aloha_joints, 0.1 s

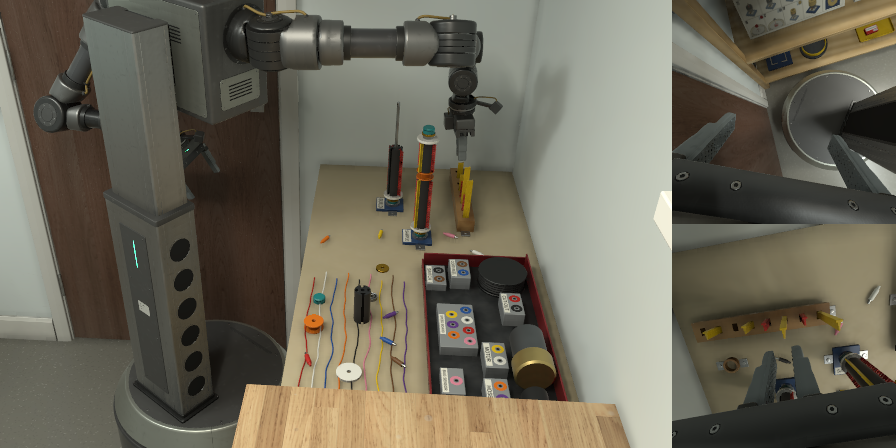R joints 95 56 -114 89 -69 -2 -9, 521 -486 951, 6 -6 -100, -75 -67 0, 20. L joints -29 28 -68 136 55 -60 106, 134 105 808, 30 -34 -89, -95 -18 -25, 110. Torso joints 820. Base. Camera -1005 -1365 1814, 64 55 -53, 66 -76 1
[-0.505, 0.493, -1.181, 2.374, 0.964, -1.044, 1.849, 1.00, 1.660, 0.984, -1.993, 1.559, -1.207, -0.027, -0.155, 0.18, 0.820, 0.000, 0.000, 0.000]

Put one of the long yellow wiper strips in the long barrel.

[-0.505, 0.492, -1.181, 2.374, 0.965, -1.044, 1.848, 1.00, 1.612, 0.971, -1.991, 1.508, -1.173, -0.042, -0.116, 0.18, 0.820, 0.000, 0.000, 0.000]
